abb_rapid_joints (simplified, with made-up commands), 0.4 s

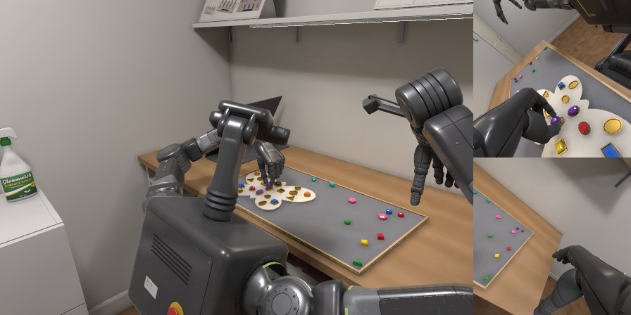R joints 151 60 -68 110 -80 112 -128, 436 -275 245, 0 0 -100, 100 0 0, 96, tips 15 -12 123, 21 106 124, 4 106 125, -13 107 122, -28 104 102. L joints 116 59 -73 88 124 -93 -58, 533 271 47, -1 0 -100, 8 100 0, 4, tips 15 -33 124, 16 -60 126, 6 -44 67, -10 -41 60, -22 -40 55. Torso joints 70. Base. Camera -215 -515 561, 58 73 -36, 77 -63 -6
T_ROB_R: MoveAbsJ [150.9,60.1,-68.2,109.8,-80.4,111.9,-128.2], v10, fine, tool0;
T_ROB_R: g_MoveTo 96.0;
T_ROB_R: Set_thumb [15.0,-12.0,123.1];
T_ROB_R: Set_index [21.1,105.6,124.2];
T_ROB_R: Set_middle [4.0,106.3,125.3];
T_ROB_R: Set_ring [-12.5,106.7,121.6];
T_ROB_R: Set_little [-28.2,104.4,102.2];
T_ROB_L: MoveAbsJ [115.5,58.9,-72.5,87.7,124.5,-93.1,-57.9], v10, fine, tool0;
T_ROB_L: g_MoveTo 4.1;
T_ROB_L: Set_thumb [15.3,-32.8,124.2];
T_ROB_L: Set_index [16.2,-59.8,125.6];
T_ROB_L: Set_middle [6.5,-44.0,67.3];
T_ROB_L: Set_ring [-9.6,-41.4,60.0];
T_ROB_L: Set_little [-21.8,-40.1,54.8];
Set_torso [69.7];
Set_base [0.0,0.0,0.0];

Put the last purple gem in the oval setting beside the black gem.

T_ROB_R: MoveAbsJ [150.8,60.1,-68.2,109.9,-80.4,111.9,-128.2], v10, fine, tool0;
T_ROB_L: MoveAbsJ [115.4,59.5,-74.3,88.6,124.4,-91.1,-58.9], v30, fine, tool0;
T_ROB_L: g_MoveTo 0.0;
T_ROB_L: Set_thumb [15.9,-37.0,123.2];
T_ROB_L: Set_index [16.7,-55.4,124.4];
T_ROB_L: Set_middle [6.5,-44.1,67.5];
T_ROB_L: Set_ring [-9.7,-41.4,60.0];
T_ROB_L: Set_little [-21.5,-40.1,54.9];
